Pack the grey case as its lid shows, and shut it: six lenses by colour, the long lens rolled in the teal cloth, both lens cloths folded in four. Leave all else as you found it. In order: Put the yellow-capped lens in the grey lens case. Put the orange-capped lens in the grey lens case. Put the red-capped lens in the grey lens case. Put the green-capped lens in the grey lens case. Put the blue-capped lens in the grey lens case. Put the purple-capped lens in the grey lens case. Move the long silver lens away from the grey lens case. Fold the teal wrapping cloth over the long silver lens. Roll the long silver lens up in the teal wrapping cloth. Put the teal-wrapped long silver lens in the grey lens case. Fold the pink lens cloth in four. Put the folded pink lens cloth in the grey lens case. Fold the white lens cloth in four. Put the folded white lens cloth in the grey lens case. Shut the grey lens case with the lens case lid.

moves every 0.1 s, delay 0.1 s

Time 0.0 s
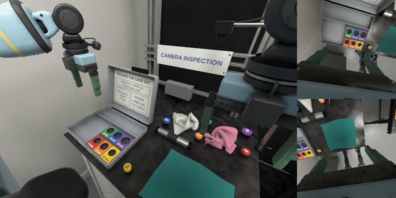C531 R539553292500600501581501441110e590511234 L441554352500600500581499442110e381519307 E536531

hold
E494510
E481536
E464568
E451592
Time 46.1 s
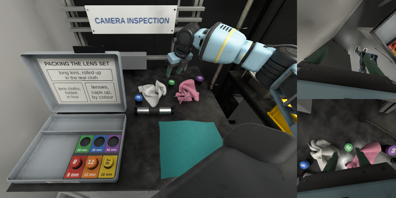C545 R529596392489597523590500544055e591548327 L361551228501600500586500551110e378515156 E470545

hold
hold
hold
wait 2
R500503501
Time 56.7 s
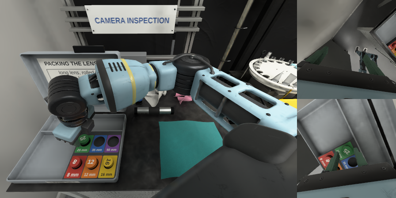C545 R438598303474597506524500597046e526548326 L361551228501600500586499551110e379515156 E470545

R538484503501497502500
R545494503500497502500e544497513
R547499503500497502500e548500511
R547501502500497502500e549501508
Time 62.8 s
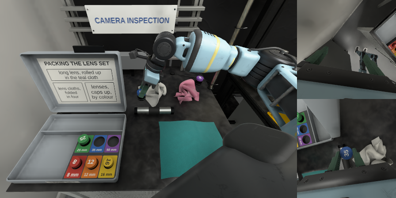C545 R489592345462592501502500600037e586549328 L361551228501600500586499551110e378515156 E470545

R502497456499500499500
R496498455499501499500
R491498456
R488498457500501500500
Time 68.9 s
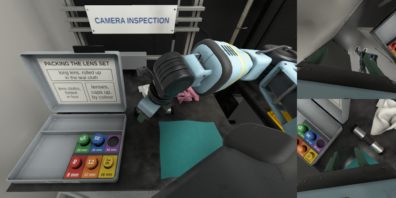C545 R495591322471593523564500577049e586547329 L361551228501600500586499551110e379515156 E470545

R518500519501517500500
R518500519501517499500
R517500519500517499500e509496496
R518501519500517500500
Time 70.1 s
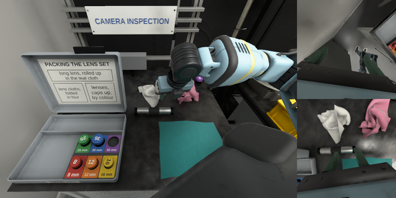C545 R518593346496593537599500511049e598548324 L361552228501600500586499551110e378515156 E470545

R518500518500516500500
R518500518500517500500e505497498
R518500518500517500500e502496499
R517500518500517500500
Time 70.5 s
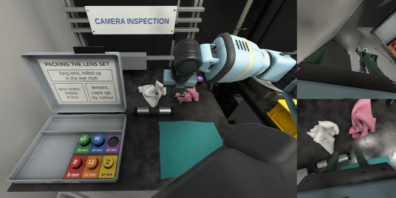C545 R526592354506593537599500485049e600547323 L361551228501600500586500551110e378515156 E470545

R517500518500517500500
R517501519500517500500
R517501520501517500500
R516500520501516499500
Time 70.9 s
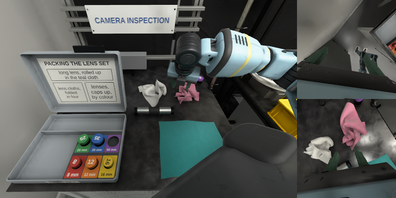C545 R534592362515593534592500461049e600547322 L361551228501600500586500551110e379515156 E470545

R516500520500516499500
R515501520500517500500
R515501520500517500500
R516500520500517500500
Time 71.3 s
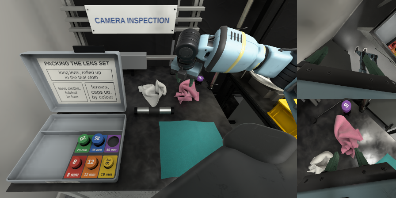C545 R541593371523593529579500439049e598547323 L361551228501600500586500551110e379515156 E470545

R516500520500517500500
R515501520501517500500e494497503
R515501519501516500500
R515500519500516500500
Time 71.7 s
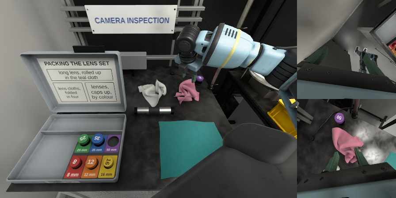C545 R547593380530593522561500421049e595547325 L361551228501600500586500551110e378515156 E470545

R514501519500517500500
R514501518500517500500
R516501517500517499505
R522501521501516499500
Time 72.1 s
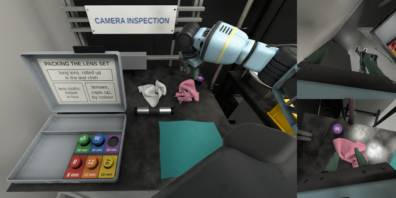C545 R554594388534593514539499408049e590547327 L361551228501600500586500551110e378515156 E470545

R529502526501515500507
R532502525501514500500
R529502521500512500500
R521501515500509500500
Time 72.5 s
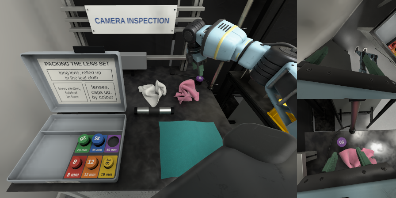C545 R566595397537593506517499402058e586548329 L361551228501600500586500551110e378515156 E470545

R513500509501505500500
R505500504501502500500
R502500501
hold
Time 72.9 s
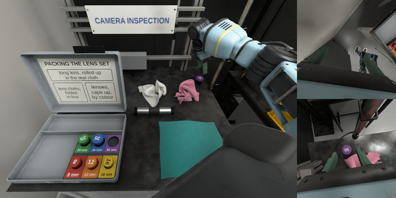C545 R571595401537593503510499401058e584547329 L361551228501600500586500551110e378515156 E470545

hold
R501503501
R501508501e501499499
R502514502
R504518502
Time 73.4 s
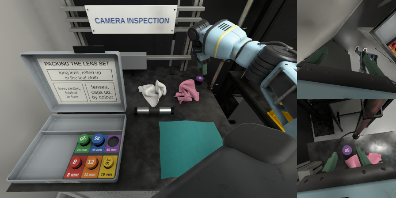C545 R572598401537593504510500401058e584547329 L361551228501600500586499551110e378515156 E470545

R504522502501500500500
R503523502
R502521502
R501518501
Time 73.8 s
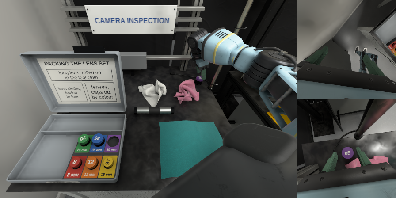C545 R573607402537593504510500401058e584552329 L361551228501600500586500551110e378515156 E470545

R500512500
R500508500
hold
R500501500
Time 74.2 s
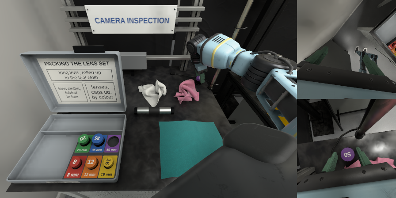C545 R573611402537593504510500401058e583553329 L361551228501600500586500551110e378515156 E470545

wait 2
R500500500500500500495
hold
R500500500500500500495
hold
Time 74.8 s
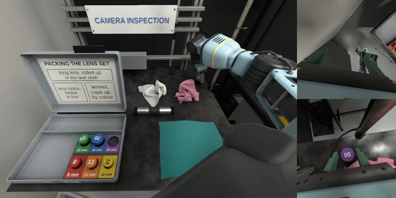C545 R573611402537593504511501401049e583553329 L361551228501600500586500551110e378515156 E470545

R500500500500500500495
hold
R500500500500500500495
hold
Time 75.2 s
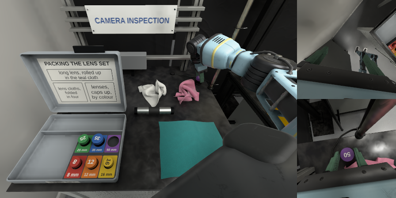C545 R573611402537593504511501401040e584553329 L361551228501600500586500551110e378515156 E470545

R500500500500500500495
hold
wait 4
R500494500
R500485500
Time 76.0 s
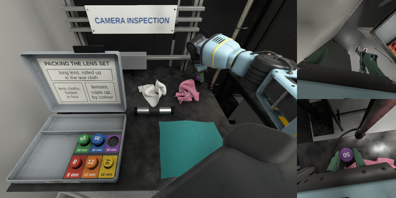C545 R573611402537593504511500401039e584553329 L361551228501600500586500551110e378515156 E470545

R500472500
R499463499
R492461494500497500500
R483466488499494499500e507486497
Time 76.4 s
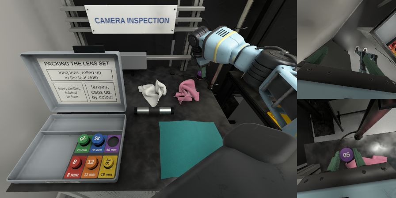C545 R573598402537593505511501401039e585548329 L361551228501600500586500551110e378515156 E470545

R473478482499490499500e508490497
R466490478499487500500e508497497
R467496476499486500500e509500496
R471498476499485500500e509500496
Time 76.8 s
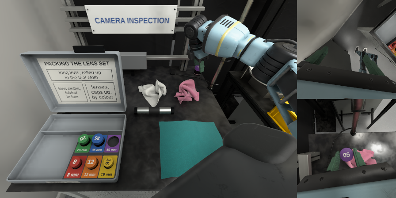C545 R560590394536593511527500404039e589545328 L361551228501600500586499551110e379515156 E470545

R477499477499484500500e511500495
R481501479499483500500
R483501480499483500500
R484500480500483501500
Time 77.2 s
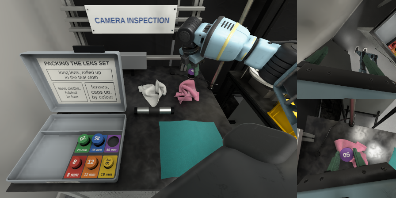C545 R551590384533592519550499413039e593546326 L361551228501600500586499551110e379515156 E470545

R484500480500483501500
R485500480500483500500
R484500479499482500500
R484500479499482500500
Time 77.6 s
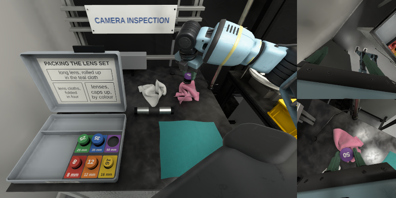C545 R544590375527593527571500429039e597546324 L361551228501600500586499551110e379515156 E470545

R484500479500483500500
R485500480500483500500
R484500480500483500500e504497498
R483500479499483500500
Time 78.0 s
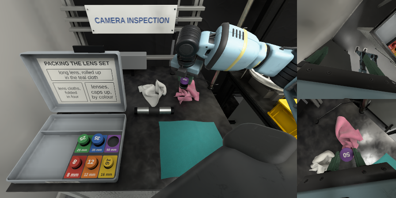C545 R537590366519593533587500450039e599546323 L361551228501600500586499551110e379515156 E470545

R483500479499483500500
R482500480500483500500
R482500480500483500500
R481499480500482500500
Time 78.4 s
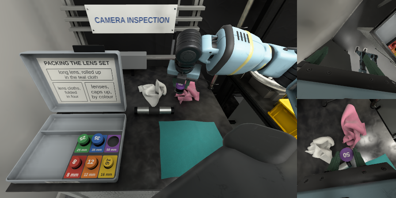C545 R529589357510593536597499474039e599546323 L361550228501600500586500551110e379515156 E470545

R480499480500482500500
R480499481499483500500
R480500481499483500500e495497503
R480500480500483501500
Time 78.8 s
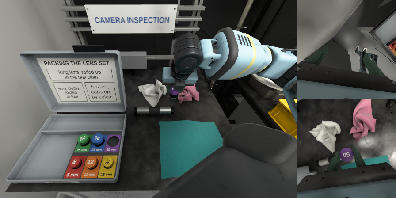C545 R521589349501593537600499500039e597545324 L361551228501600500586500551110e379515156 E470545

R481499480500483500500
R481499480500483500500
R480499480500483500500
R480499480500482500500
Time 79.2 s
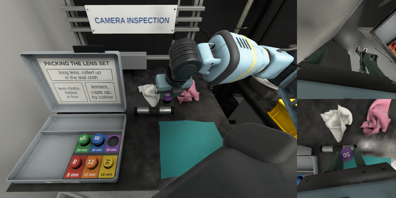C545 R512589340491593536597500526039e594546326 L361551228501600500586500551110e378515156 E470545

R480499480499482500500
R480500480499483500500
R481500480500483500500e490498505
R481499479500483501500e489497504
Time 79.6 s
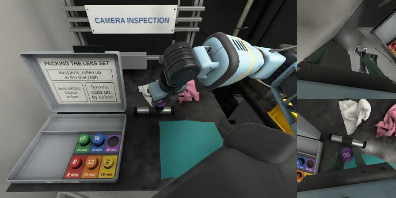C545 R504589331482593532586500550039e589546328 L361551228501600500586500551110e379515156 E470545

R481498479500483501500e487499504
R480499479500482500500e485500505
R480500480500482500500e484500505
R479500481499483500500
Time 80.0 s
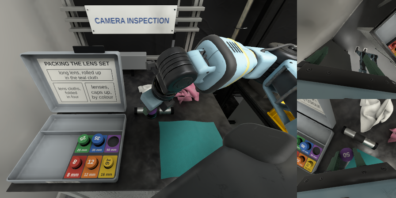C545 R495589322474593526570500571039e582546330 L361551228501600500586500551110e378515156 E470545

R475501481499484500500
R470501480500484500500
R464502480500485500500
R460503481500486500500e458501505
